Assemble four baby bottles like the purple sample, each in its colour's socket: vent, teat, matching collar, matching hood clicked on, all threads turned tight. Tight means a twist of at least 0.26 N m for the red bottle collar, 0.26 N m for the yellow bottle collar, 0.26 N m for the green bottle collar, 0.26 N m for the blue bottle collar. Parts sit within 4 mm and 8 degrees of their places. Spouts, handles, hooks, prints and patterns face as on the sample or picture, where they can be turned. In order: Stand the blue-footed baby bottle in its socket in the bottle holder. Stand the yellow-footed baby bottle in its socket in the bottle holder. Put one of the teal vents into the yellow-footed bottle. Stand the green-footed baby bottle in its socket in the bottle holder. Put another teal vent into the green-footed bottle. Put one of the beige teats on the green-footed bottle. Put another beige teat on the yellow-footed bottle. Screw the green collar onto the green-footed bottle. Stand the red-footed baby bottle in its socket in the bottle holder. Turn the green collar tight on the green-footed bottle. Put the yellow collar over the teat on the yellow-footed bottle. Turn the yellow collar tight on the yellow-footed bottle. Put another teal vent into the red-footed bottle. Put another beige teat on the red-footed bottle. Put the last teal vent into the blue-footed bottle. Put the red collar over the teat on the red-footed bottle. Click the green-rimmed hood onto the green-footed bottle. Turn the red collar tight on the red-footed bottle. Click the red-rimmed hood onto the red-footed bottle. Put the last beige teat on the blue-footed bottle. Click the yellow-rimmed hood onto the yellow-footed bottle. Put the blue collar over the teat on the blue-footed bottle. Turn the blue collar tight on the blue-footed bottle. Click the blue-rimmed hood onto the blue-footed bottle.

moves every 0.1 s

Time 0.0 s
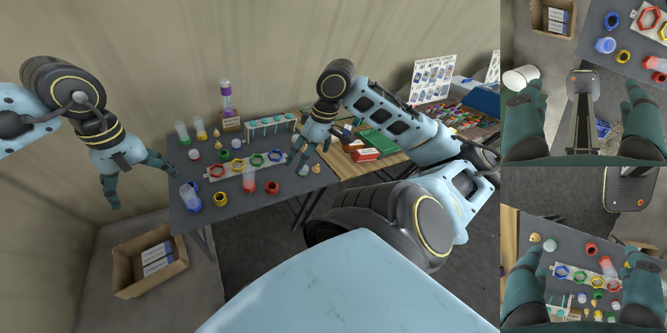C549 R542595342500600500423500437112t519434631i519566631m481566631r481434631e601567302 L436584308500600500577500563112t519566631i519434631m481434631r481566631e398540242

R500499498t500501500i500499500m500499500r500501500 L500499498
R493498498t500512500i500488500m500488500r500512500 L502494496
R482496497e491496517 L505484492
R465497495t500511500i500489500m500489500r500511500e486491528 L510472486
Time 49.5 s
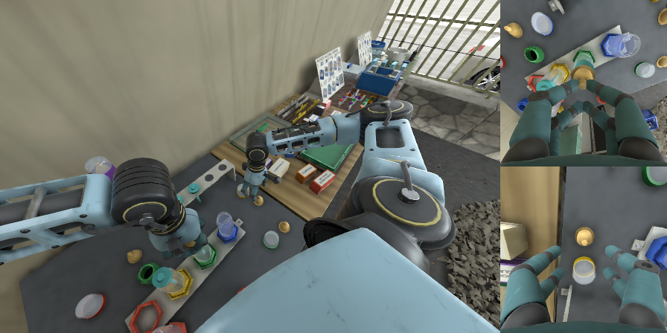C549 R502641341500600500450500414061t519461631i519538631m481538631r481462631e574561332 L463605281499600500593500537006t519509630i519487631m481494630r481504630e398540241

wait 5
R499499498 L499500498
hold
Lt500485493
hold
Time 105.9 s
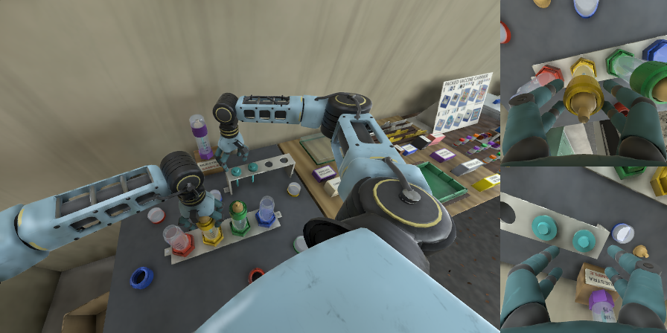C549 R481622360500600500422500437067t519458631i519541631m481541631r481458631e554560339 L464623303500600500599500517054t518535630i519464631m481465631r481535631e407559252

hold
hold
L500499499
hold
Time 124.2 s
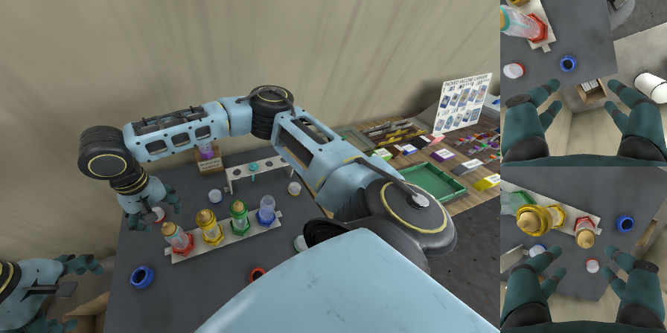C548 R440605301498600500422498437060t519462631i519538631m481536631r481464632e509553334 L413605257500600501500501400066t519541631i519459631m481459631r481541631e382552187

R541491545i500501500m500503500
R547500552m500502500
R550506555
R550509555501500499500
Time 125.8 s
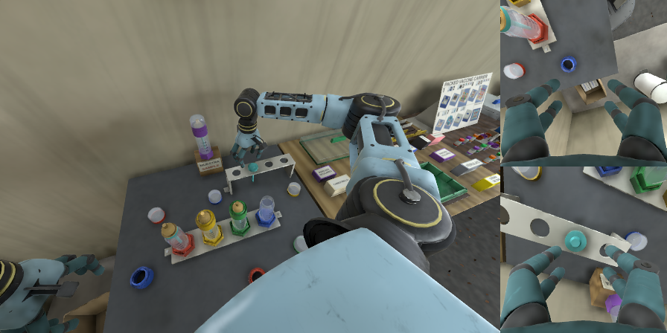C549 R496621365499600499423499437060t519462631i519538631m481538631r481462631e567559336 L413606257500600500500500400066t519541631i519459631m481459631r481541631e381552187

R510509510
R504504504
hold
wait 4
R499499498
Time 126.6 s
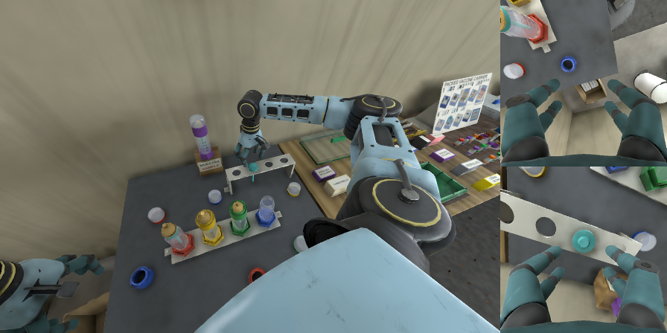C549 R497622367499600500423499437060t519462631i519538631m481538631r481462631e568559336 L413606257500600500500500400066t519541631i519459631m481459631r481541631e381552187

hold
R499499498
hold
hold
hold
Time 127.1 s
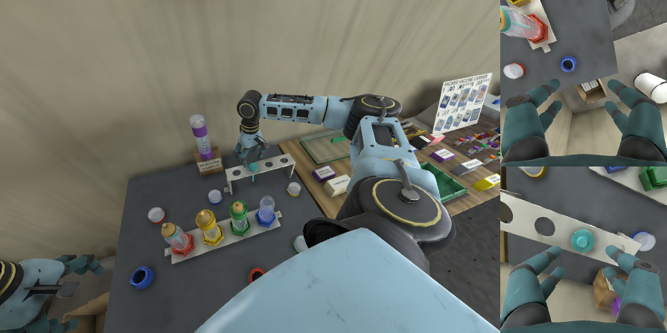C549 R497622366499600500423499437060t519462631i519538631m481538631r481462631e567559336 L413606257500600500500500400066t519541631i519459631m481459631r481541631e381552187

R501508498t500505500i500495500m500495500r500505500
R501517498500500499500e495502502
R501523499e495503502
R501524499t500503500i500495499m500495499r500505499
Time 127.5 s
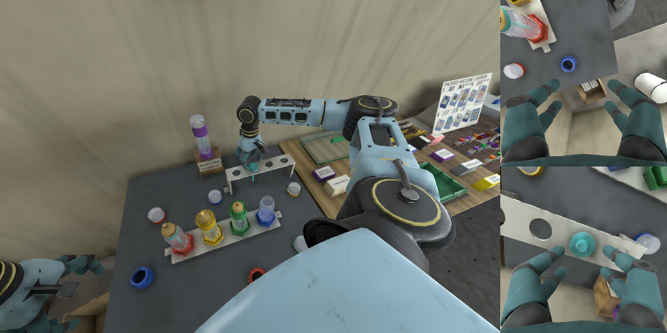C549 R497627366500600500423500437051t519466631i519534631m481534631r481467631e567560336 L413606257500600500500500400066t519541631i519459631m481459631r481541631e381552187

R501519499t500508499i500487498m500488498r500512498
R501513499t500501500i500499500m500500499r500500499
R501507499t500498500m500503500r500497500
hold
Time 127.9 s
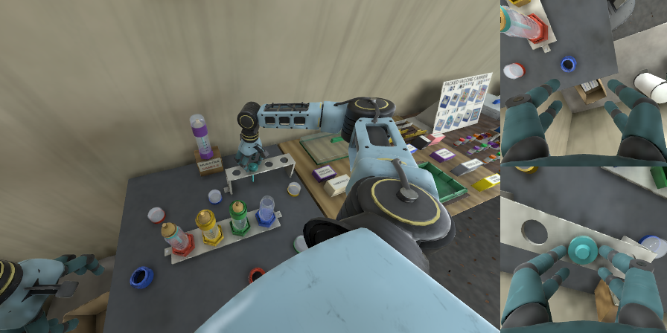C549 R497631366500600500423500437045t519468631i519529631m481531630r481469631e566561336 L413606257500600500500500400066t519541631i519459631m481459631r481541631e381552187

Ri500504500
Ri500505500
hold
Ri500504500
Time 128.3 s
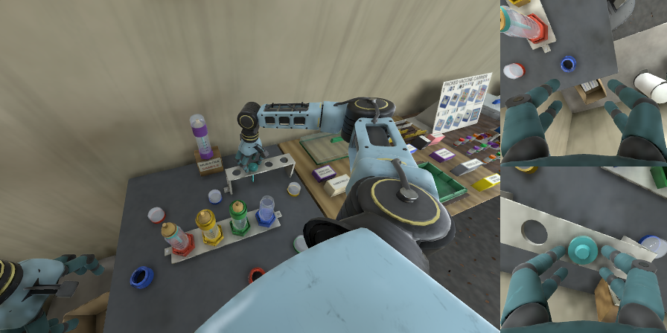C549 R497631366500600500423500437049t519467631i519533631m481532631r481467631e566561336 L413606257500600500500500400066t519541631i519459631m481459631r481541631e381552187

Rt500512500i500489500m500489500r500512500 L501495499500499500500
L501487499
Rt500512500i500488500m500489500r500512500 L501481500
Rt500499500i500501500m500489500r500510500 L500481500
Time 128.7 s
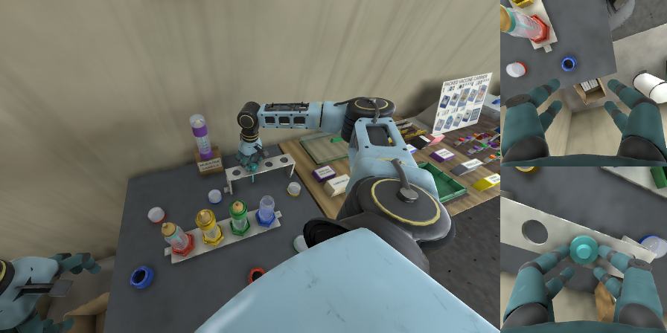C549 R497631367500600500423500437037t519474632i519528631m481522631r481479631e566561336 L413602257500600501501501400066t519541631i519459631m481459631r481541631e381551187

R500500499t500506498i500490497m500494498r500507498 L500486500
R500496499t500513496i500480494m500486495r500514494
R500487499t500518494i500472490m500481491r500519490
R500474499r500515492
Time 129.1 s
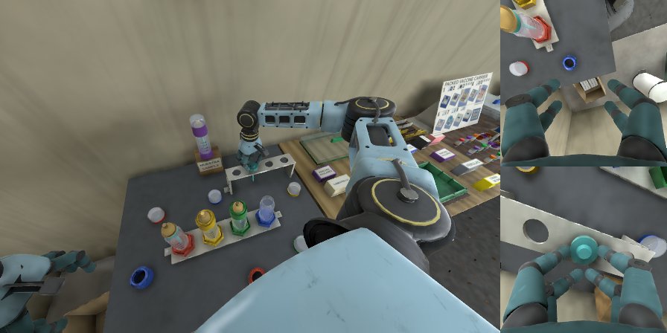C549 R497629366500600500423500437033t519476630i519526631m481507626r481494625e566561336 L413599257500600500501500400066t519541631i519459631m481459631r481541631e381550187

R500459499t500519494i500471490m500489495r500511495
R501444499r500508497
R499433497
R495429494
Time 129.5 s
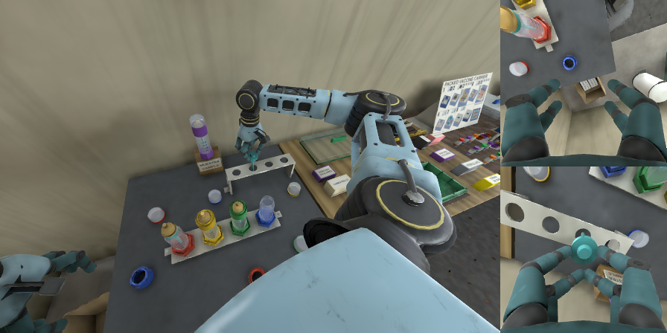C549 R497612366500600500423500437032t519477630i519525631m481507626r481495625e568557336 L413599257500600500501500400066t519541631i519459631m481459631r481541631e381550187

R485434485e489481504
R472444474
R460458463
R451471455
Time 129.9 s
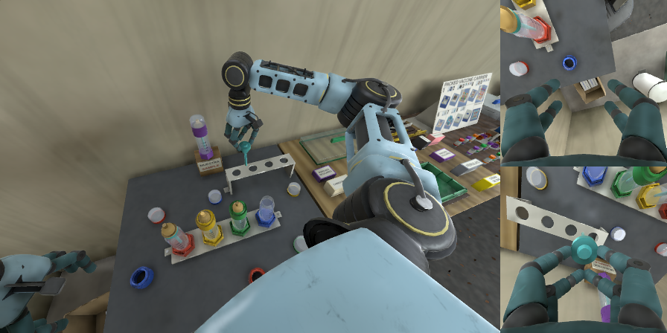C549 R488596358500600500423500437032t519477630i519525631m481507626r481495625e563552338 L413600257500600500501500400066t519541631i519459631m481459631r481541631e381550187

R449484453
R453495455
R462503463e468496505
R474508474
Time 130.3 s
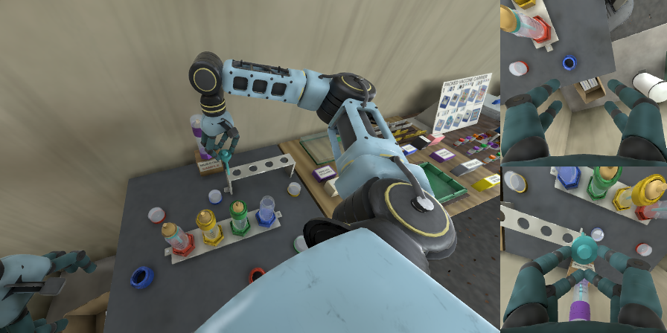C549 R474593345501600500423501437032t519477630i519525631m481507626r481495625e550550341 L413599257500600500501500400066t519541631i519459631m481459631r481541631e382550187

R486509485
R494506493
hold
hold
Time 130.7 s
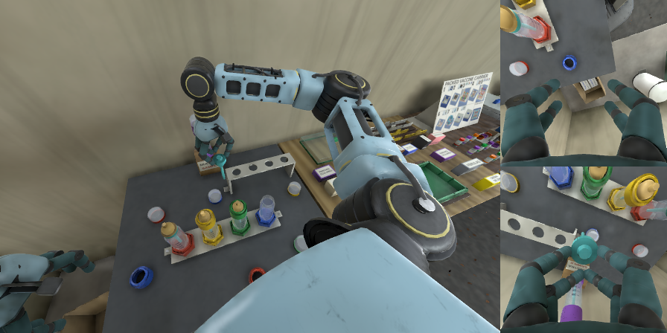C549 R471595343500600500423500437032t519477630i519525631m481507626r481495625e547549341 L413599257500600500501500400066t519541631i519459631m481459631r481541631e381550187

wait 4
L500500498
R502500500
hold
hold
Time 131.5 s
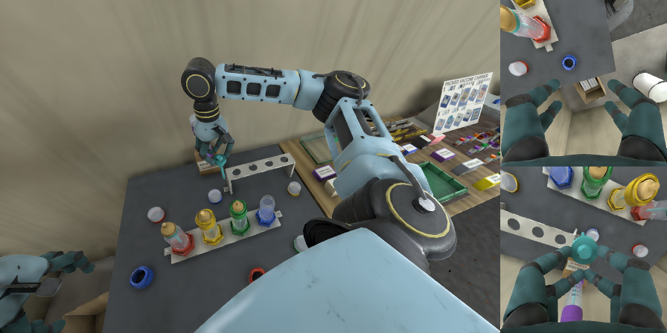C549 R471595343500600500423500437032t519477630i519525631m481507626r481495625e547549341 L413599257500600500501500400066t519541631i519459631m481459631r481541631e382550187

R501499499t500517495i500471488
hold
hold
B499500497
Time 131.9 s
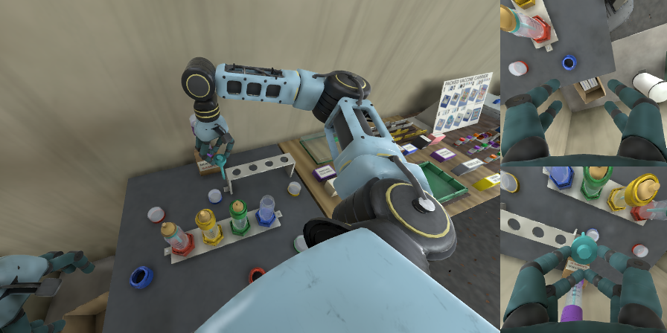C549 R471595343500600500423500437032t519477631i519525631m481507626r481495625e547549341 L413599257500600500501500400066t519541631i519459631m481459631r481541631e382550187

B497500487
B494501472
B492502457
B489502444
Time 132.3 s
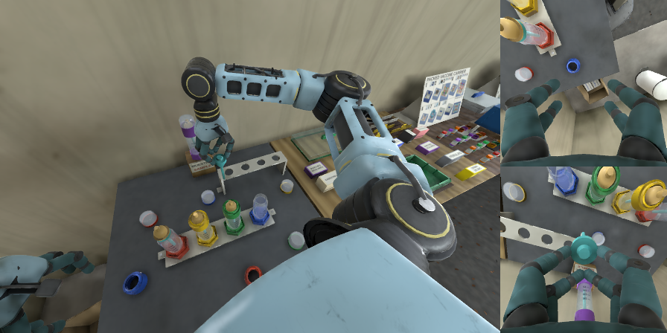C549 R472595343501600500423500437032t519477631i519525631m481507626r481495625e548549341 L413599257500600500501500400066t519541631i519459631m481459631r481541631e382550187

B487502435
B485503428
B485503424
B485503424
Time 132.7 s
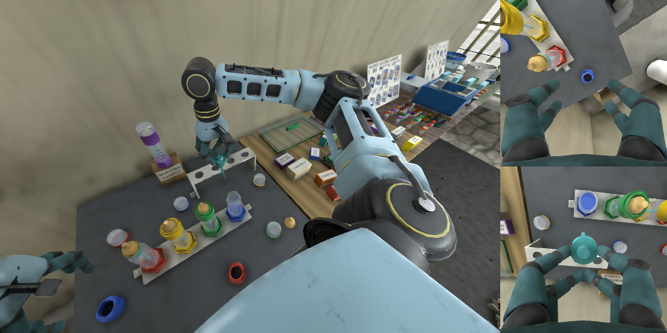C549 R472595343500600500423500437032t519477631i519525631m481507626r481495625e551549338 L413599257500600500501500400066t519541631i519459631m481459631r481541631e381550190

B486503427
B487503433
B488502442
B491501454
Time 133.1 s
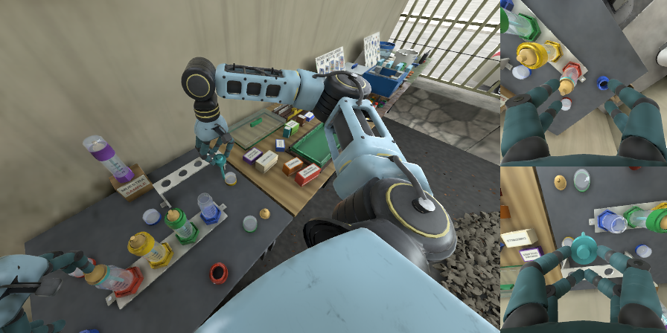C549 R471595343500600500423500437032t519477631i519525631m481507626r481495625e547549341 L413599257500600500501500400066t519541631i519459631m481459631r481541631e381550187

B494501468
B497501483
hold
hold
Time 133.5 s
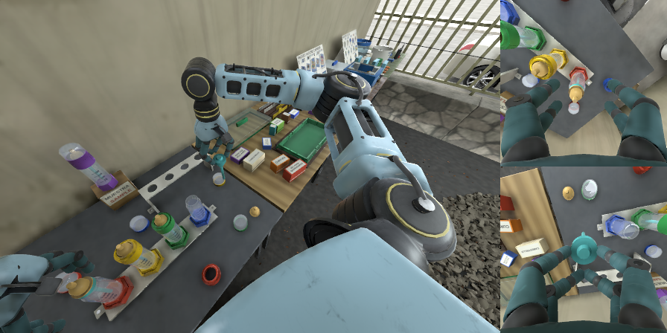C549 R471595343500600500423500437032t519477631i519525631m481507626r481495625e547549341 L412599257500600500501500400066t519541631i519459631m481459631r481541631e381550187

hold
hold
hold
hold
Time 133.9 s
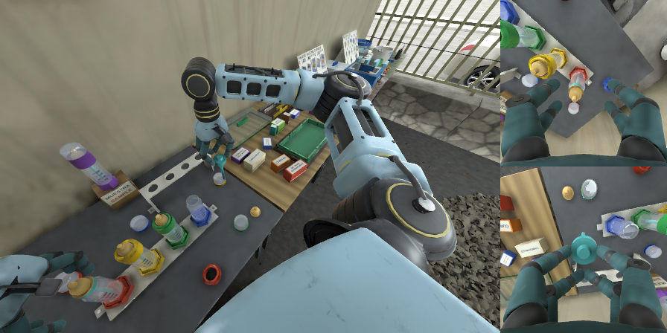C549 R471595343500600500423500437032t519477631i519525631m481507626r481495625e547549341 L413599257500600500501500400066t519541631i519459631m481459631r481541631e381550187

hold
R500498498 L502500500500499500500t500499500i500502500m500501500r500498500
R495493494 L509501501500494500500t500497500i500505500m500504500r500495500
R488486489 L518504504500486500500t500491499i500514499m500513499r500486499
